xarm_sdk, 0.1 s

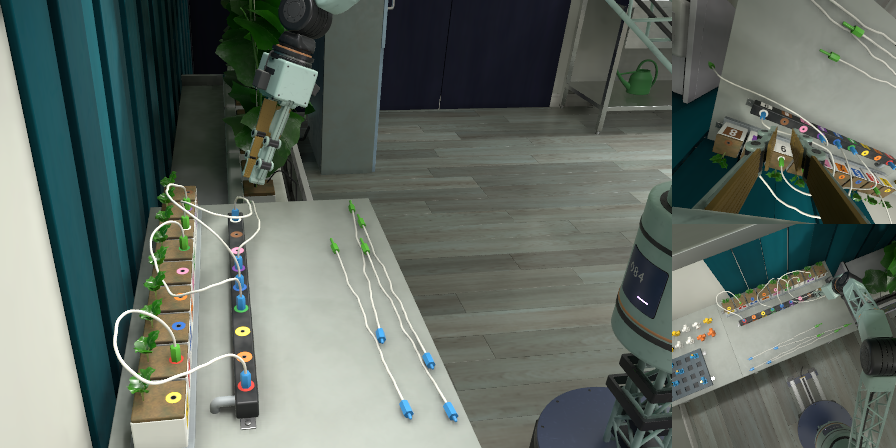R 952 -244 995, 33 20 -92, -32 94 9, 28. Base. Camera 1007 1041 1583, -16 -86 -49, -99 16 4
arm.set_servo_cartesian([951.7, -243.7, 994.6, 174.7, 22.0, -163.2])
arm.set_gripper_position(135)
base.move(0.0, 0.0, 0.0)

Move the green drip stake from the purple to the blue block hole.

arm.set_servo_cartesian([1009.7, -276.2, 977.6, 177.2, 27.4, -155.2])
base.move(0.0, -0.1, 0.0)
